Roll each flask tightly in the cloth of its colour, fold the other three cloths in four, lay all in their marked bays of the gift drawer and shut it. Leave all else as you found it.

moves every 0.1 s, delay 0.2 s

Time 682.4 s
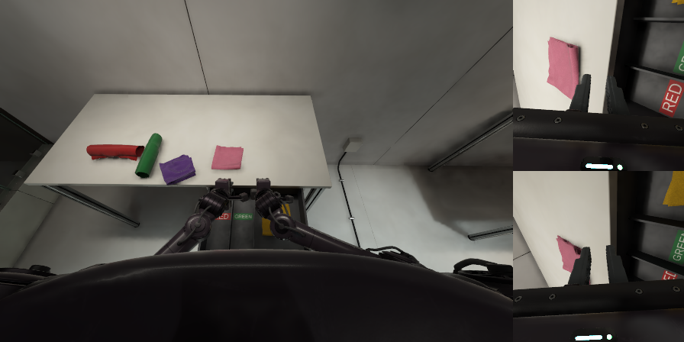C558 R500670340489573568500568427020e579618253 L470670340512572568500568427020e414617228 E500558

R471501527503500501500 L472501529503500500500
R472501528503500501500 L472502528503500500500
R473502527503500500500 L473502527503500500500
R475502525503500500500 L476502525503500500500
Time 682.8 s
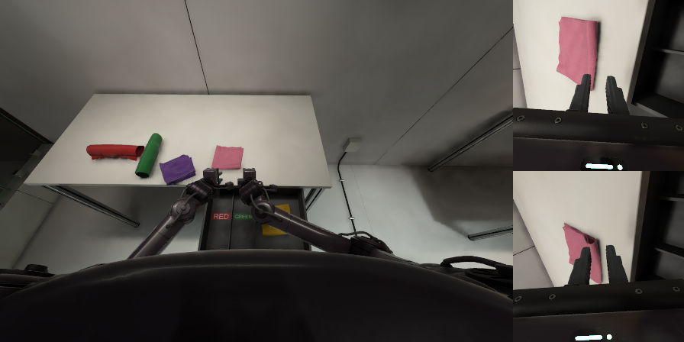C558 R487671353489569571499572430020e564619262 L457671353512569571500572430020e413617233 E500558

R479502521 L479501521503500500500e502501514
R486501514501499500500 L485500515
R493500507501499500500 L493500508
R498499502501500501500 L498499502
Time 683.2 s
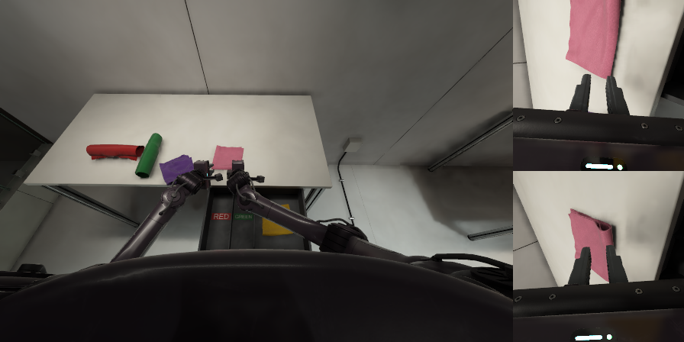C558 R478672363489567573500574432020e553616268 L448672363513567573500574433020e413616238 E500558

hold
hold
hold
hold
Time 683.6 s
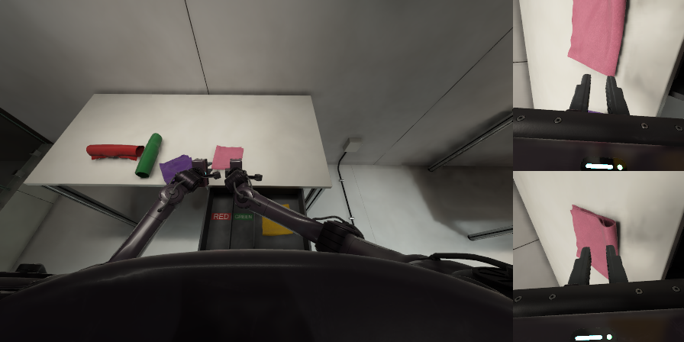C558 R477672364488567574499574433020e551616269 L447672364512567573500574433020e412616239 E500558

hold
R502499499 L502499500
R503499499
L502499499
hold
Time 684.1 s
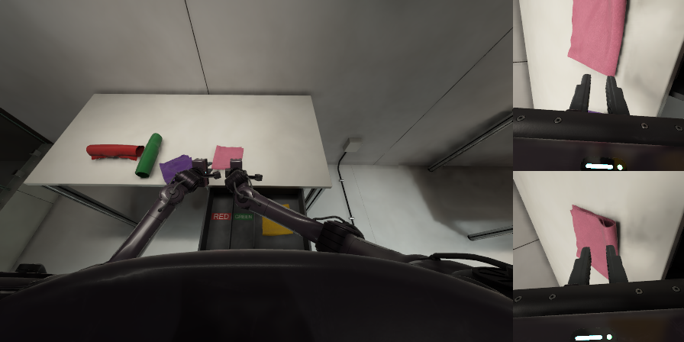C558 R477672364488567574499574433020e552616269 L447672364512567573500574433020e413617239 E500558

hold
hold
Re502498505
Re507495512
Re509492515
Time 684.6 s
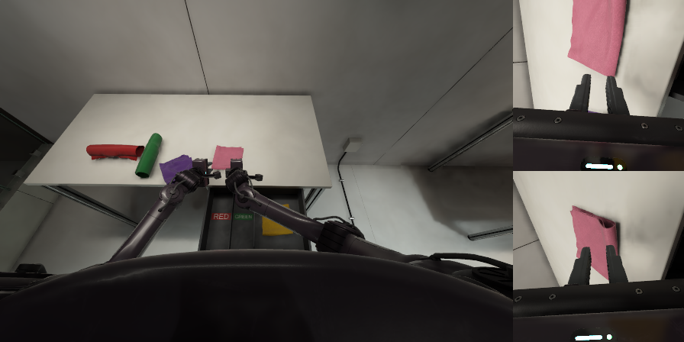C558 R477672364488567574499574433020e552616270 L447672364512567573500574433020e413617239 E500558

Re509491516
R501499499500500500532e506492514 L501499500500500500532
R501499501e501495508 L501499501501500500500
R501499505501500500500 L501498504
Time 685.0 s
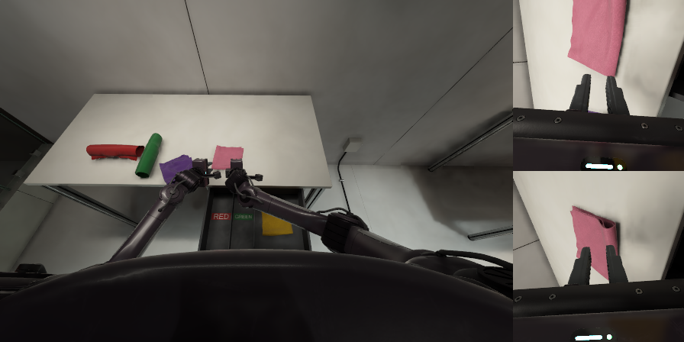C558 R477672364489566574499574433020e556612276 L447672364512567573500574433020e413617239 E500558

R500499509502500500500 L501499509502500500500
R500499514502499500500 L502499514503500500500
R500500519503499500500 L502500518503500500500
R500501521504500500500 L502501521504500500500
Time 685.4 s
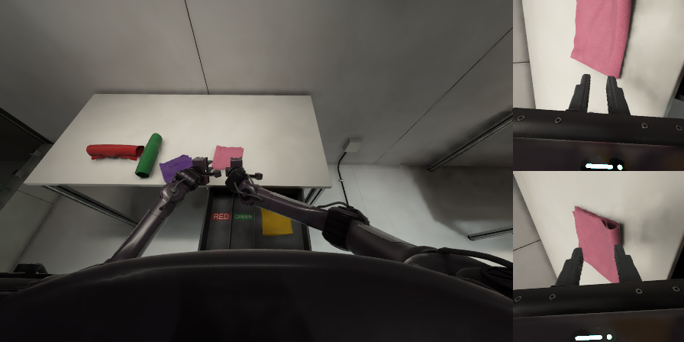C558 R477672367489565575500575434052e554611278 L447672368512565575500576435035e414617243 E500558

R500501522505500500500 L502501523505500500500
R500503521505500501500 L501503521505500500500
R500509517504500500500 L501508517504500500500
R501512513503500500500 L501512513503500500500
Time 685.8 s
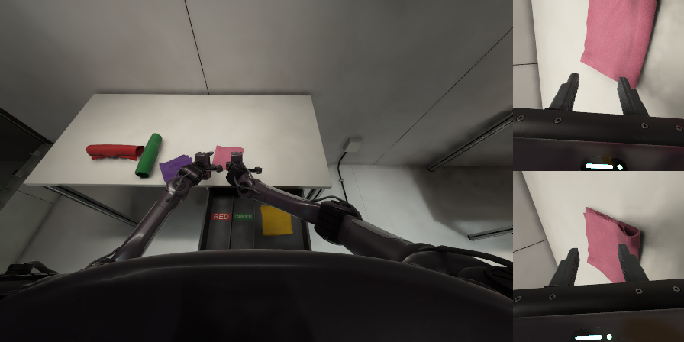C558 R477673377489560579500579439052e548608281 L448673378513560579500580440052e417617250 E500558

R501512508 L501513508
R502510503501500500500 L501511503
R502506501 L501506501501500500500
R502503499 L501503500
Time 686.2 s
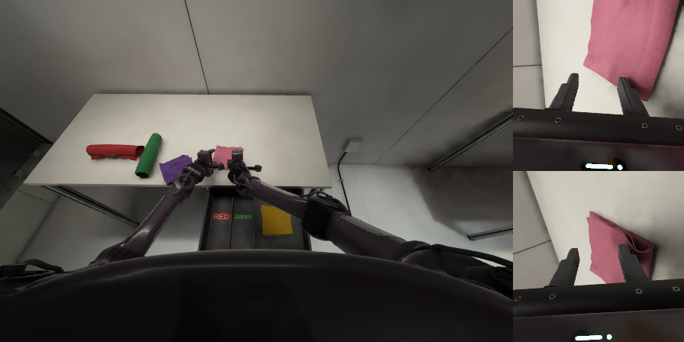C558 R476679383488558581500582442052e539605282 L448679383513557581500582442052e421617255 E500558

hold
R501500498
hold
hold
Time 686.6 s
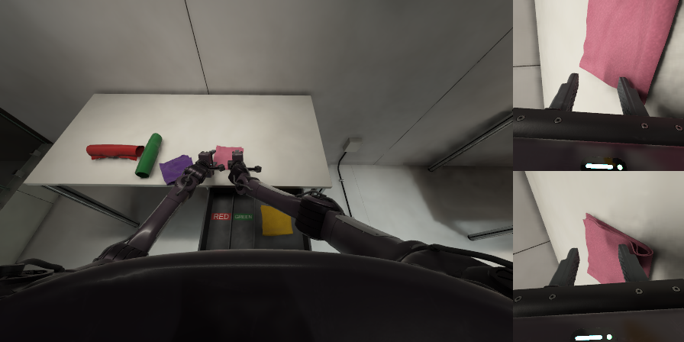C558 R476680383488557581500582443052e537605282 L448680384513557581500582443052e421617255 E500558

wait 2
L501500499
R502501499
R502502499 L501500499
R501502498 L501501499
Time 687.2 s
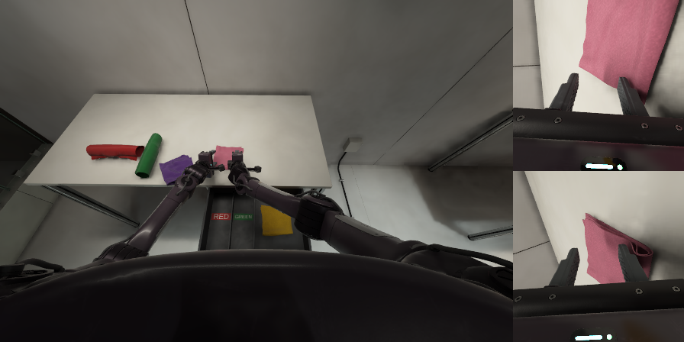C558 R476681384489557581500582443052e537605282 L448681384513557581500582443052e421617256 E500558

R501503498 L501501499
hold
R502502495 L501500496
R502501491 L501501492
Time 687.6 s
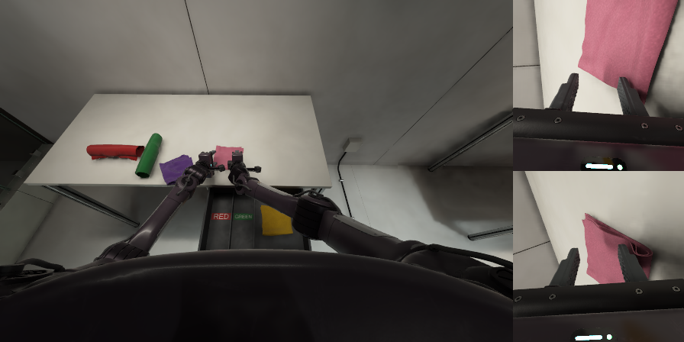C558 R476681384489557582500582443051e535604282 L448681384513557581500582443052e422617257 E500558

R502502488 L500501489
R502502487 L500500487
R501502486 L501500487
R502502487 L501501489
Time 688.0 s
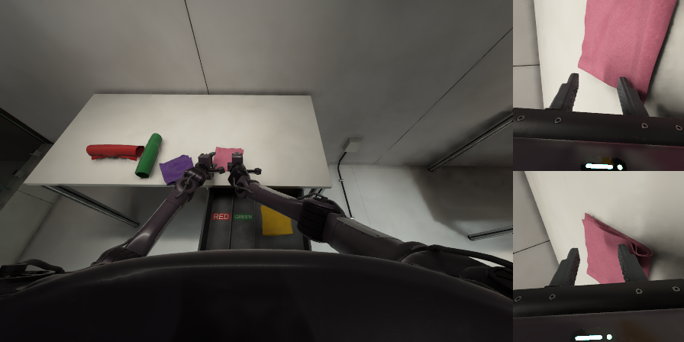C558 R476681380488557582500582443051e540607280 L448681380513556582500582443052e420618252 E500558

R502503488 L500501489
R502503489 L501501489
R502503487 L501501489
R502503487 L501501488
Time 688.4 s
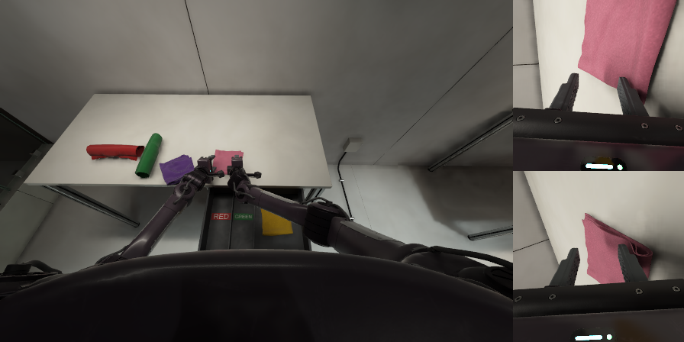C558 R476681376488557582500582443051e543609279 L448681376513556582500582443052e419618248 E500558

R502503488 L500501488
R502503487 L501501488
R502503487 L501501489
R502503488 L501501489
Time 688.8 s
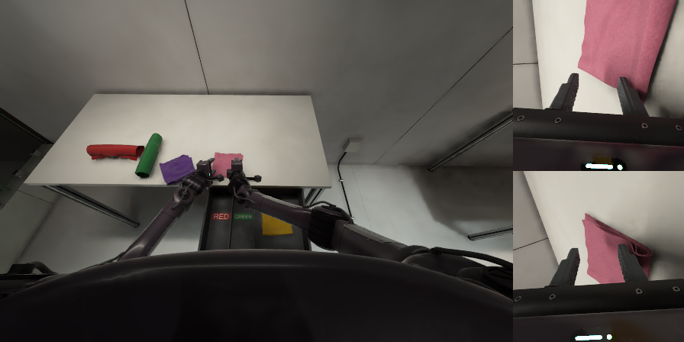C558 R476681371488557582500582443051e546611277 L448681371513556582500582443052e417618244 E500558

R502503488 L500501489
R501503487 L501501488
R501503487 L501501488
R502503488 L501501488
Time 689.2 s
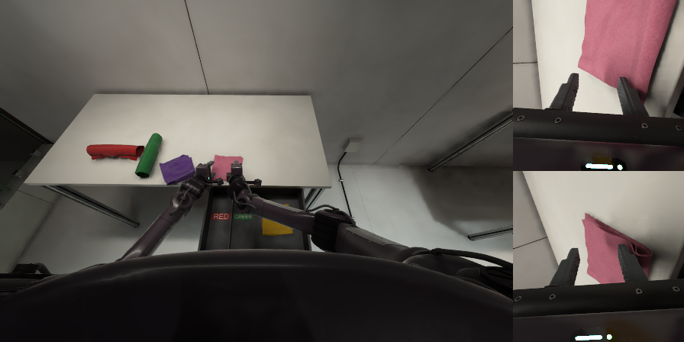C558 R476681367488557582500582443051e548612275 L447681367513556582500582443051e416618241 E500558

R502503488 L501501489
R502503488 L501501489
R502503487 L500501488
R502503487 L500501488
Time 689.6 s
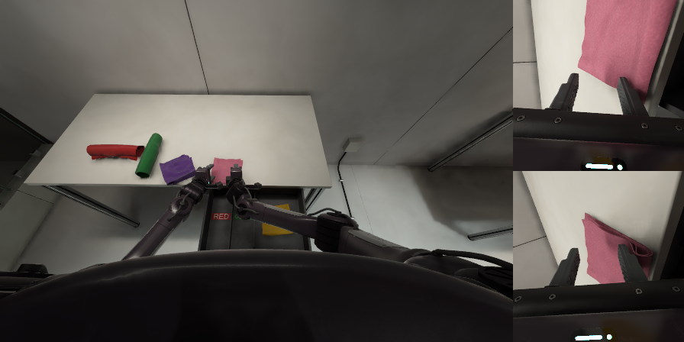C558 R476681362488557582500582443051e550614274 L448681362513556582500582443051e414617237 E500558

R502503488 L501501488
R502503488 L501501489
R501503491 L501501492
hold
